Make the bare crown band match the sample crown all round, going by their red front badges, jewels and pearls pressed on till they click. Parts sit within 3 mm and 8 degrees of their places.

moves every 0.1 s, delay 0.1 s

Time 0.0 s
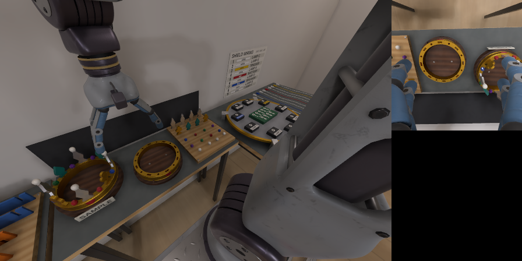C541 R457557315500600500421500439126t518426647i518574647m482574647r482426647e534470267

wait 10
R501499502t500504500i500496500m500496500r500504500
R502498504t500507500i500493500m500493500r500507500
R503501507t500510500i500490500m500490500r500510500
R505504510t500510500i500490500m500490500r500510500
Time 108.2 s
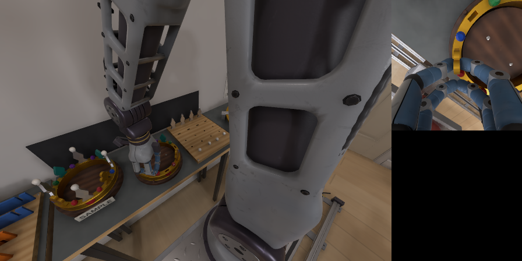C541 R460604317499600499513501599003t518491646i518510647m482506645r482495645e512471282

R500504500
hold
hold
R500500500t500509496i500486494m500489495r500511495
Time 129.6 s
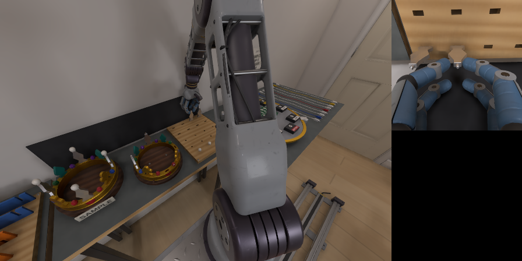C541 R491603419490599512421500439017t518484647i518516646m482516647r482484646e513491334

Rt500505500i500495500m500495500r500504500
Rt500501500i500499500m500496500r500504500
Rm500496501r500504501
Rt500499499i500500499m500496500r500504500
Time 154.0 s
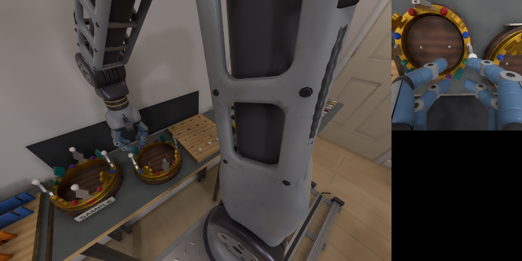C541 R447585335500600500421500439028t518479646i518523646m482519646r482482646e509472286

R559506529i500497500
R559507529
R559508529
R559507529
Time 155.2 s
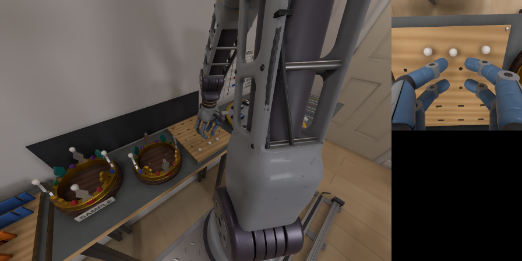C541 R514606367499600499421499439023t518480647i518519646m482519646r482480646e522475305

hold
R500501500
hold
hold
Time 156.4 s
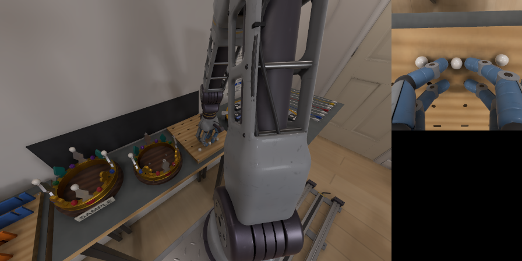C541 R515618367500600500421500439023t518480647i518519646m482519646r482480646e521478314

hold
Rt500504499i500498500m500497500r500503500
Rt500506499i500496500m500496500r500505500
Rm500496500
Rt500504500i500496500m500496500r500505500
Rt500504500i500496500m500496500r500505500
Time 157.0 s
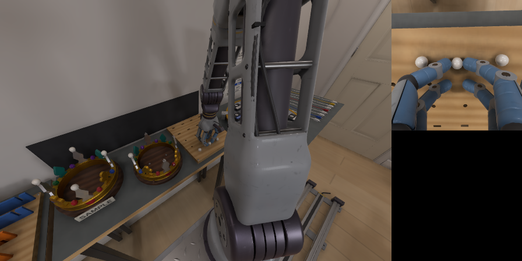C541 R515618368500600500421500439015t518486646i518516646m482516646r482484646e521478314

Rt500499500i500501500m500496500r500505500
Ri500501500m500496500r500505500
Rm500496500r500505500
Rm500496500r500505500
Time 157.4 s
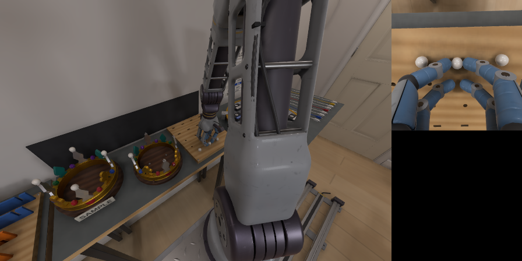C541 R515618368500600500421500439016t518485646i518517646m482512646r482490647e521478314

Rm500496500r500505500
Rm500495500r500504500
Rm500495500
Rt500503499i500495499m500496498r500505498
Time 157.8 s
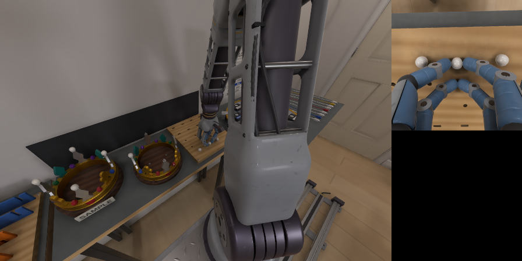C541 R515618368500600500421500439016t518485646i518517646m482508647r482494647e521478314

Rt500507497i500489496m500490494r500511494
Rt500502500i500498500m500497499r500502499
Rt500502500i500497499m500494498r500506498
Rt500506498i500491497m500488496r500512495
Rt500511495i500485493m500482491r500518491
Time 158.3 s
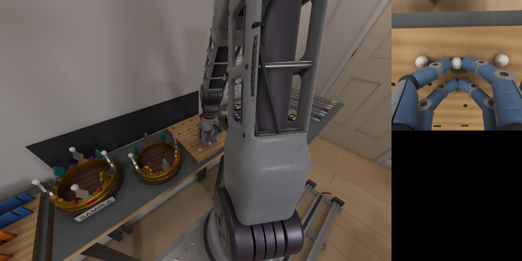C541 R515618368500600500421500439013t518486646i518515646m482507647r482494647e521478314

R500499500
R500497500t500510496i500485494m500482491r500518491
R500494500
R500492501
R498483500
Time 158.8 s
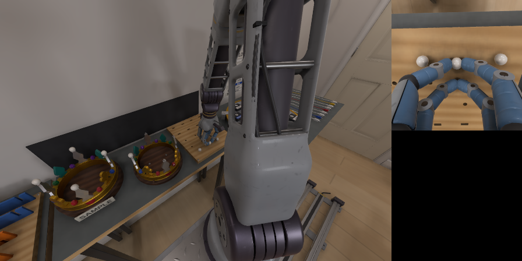C541 R515616368500600500421500439011t518487646i518514646m482506646r482495647e521478313

R494472499
R482464499
R464462498
R450468496
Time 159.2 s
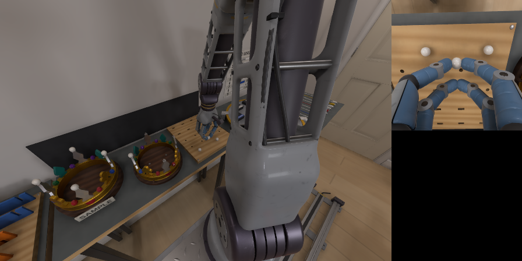C541 R511606367500600500421500439011t518487646i518514646m482506646r482495647e521475304

R443477496
R439485496
R437489495
R437490495
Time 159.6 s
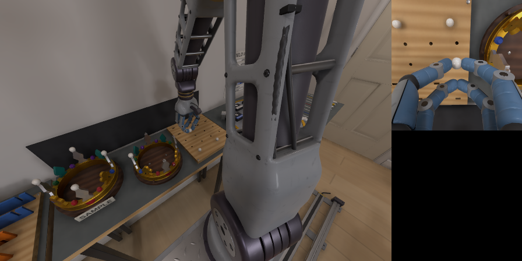C541 R488594366501600500421501439011t518487646i518514646m482506646r482495647e515473298

R437490495
R437491495
R437492496
R445496496
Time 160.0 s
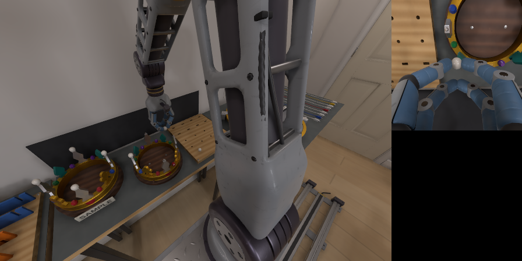C541 R460590364501600500421501439011t518487646i518514646m482506646r482495647e506475300

R459501497
R475503498
R489503499
hold
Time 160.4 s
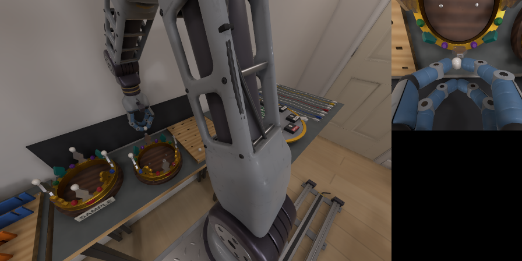C541 R442589362501600500421500439011t518487646i518514646m482506646r482495647e497479303

hold
hold
R501502499
R501505497
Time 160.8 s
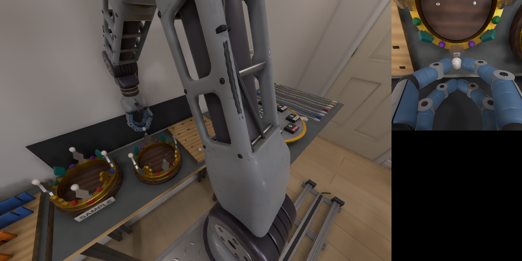C541 R441589362500600500421500439011t518487646i518514646m482506646r482495647e496479304

R501506498
R501507499
R501506500
R500505500
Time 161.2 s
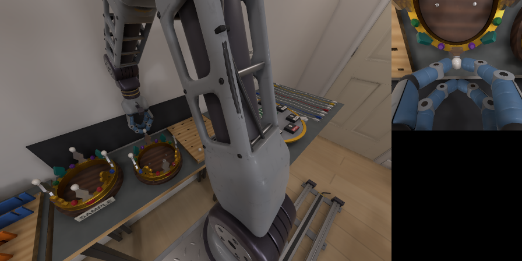C541 R442592362500600500421500439011t518487646i518514646m482506646r482495647e496479304

hold
hold
R500500500
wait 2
R500502500
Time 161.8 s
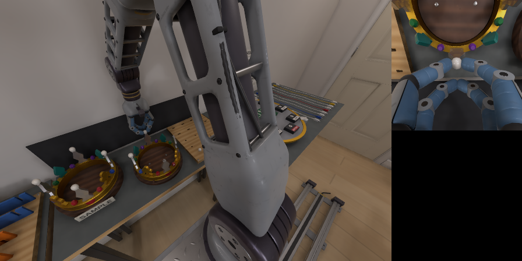C541 R442593362500600500421500439011t518487646i518514646m482506646r482495647e495479304

R500504500
R500505500
R500505500
hold
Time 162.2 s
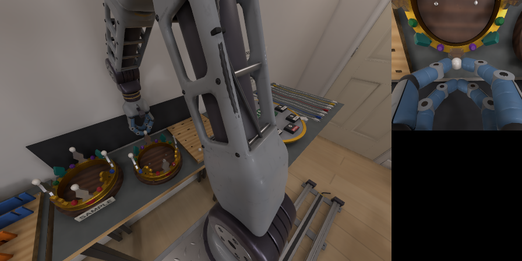C541 R442594362500600500421500439011t518487646i518514646m482506646r482495647e495480305

hold
Rt500508497i500489496m500487494r500514493
R500502500t500503499i500496499m500495498r500505498
R500501500t500499500i500501500m500501500r500499500
R500500500
R500499499t500499500m500501500r500499500
R500496499t500499500i500501500
R500491500t500497500i500503500m500502500r500498500
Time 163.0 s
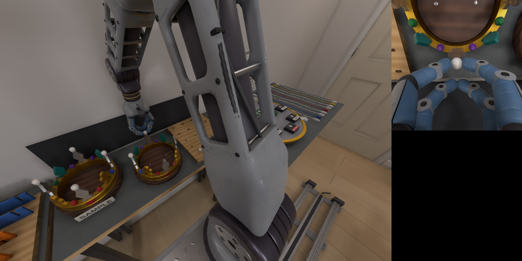C541 R442594362500600500421500439014t518485646i518515646m482508647r482493647e495480305

R502486501t500493500i500507500m500508499r500492499
R511486502m500511499r500489499
R524490504t500496501i500504501m500510500r500489500
R539499507t500500501i500501500
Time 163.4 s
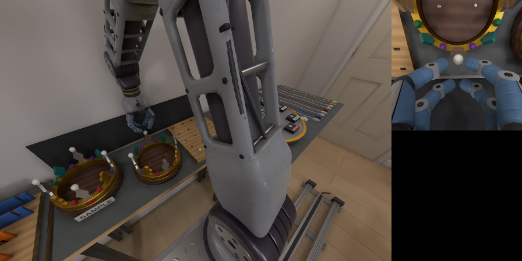C541 R444589362500600500421500439025t518479646i518521646m482514646r482488646e498478303

R551507508t500502500i500499500
R556513509t500502500i500498500r500498500
R556515509
R556516509
